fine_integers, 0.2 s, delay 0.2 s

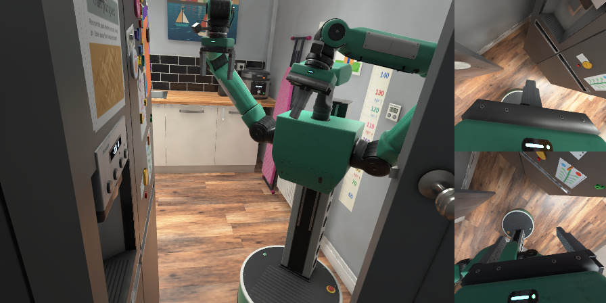R 402 -300 466, 0 0 -100, 0 -100 0, 110. L 519 55 411, 39 -14 -91, -8 -99 12, 0. Camera 1175 293 565, -77 -52 -37, -58 81 7
40217,-30017,46589,-31390,8,40,11000,51908,5454,41131,29426,-736,6117,0

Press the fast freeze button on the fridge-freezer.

40202,-29998,46596,-31396,11,22,11000,58611,2193,38891,27523,-1246,10112,0
